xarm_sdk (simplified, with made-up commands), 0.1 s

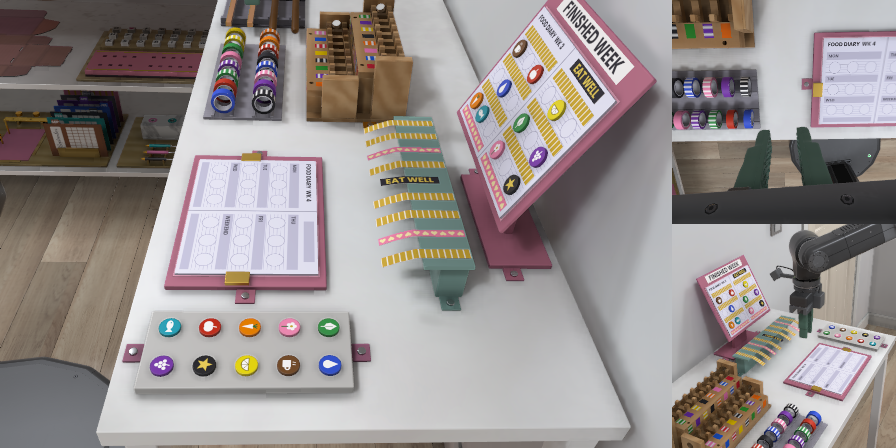R 536 227 244, 0 0 -100, -7 -100 0, 23. Camera 482 -629 564, 17 73 -66, 98 -18 5
arm.set_servo_cartesian([536.5, 227.4, 244.5, 179.9, 0.2, -4.2])
arm.set_gripper_position(176)

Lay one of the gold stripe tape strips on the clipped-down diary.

arm.set_servo_cartesian([577.5, 209.9, 221.5, 179.9, 0.2, -5.7])
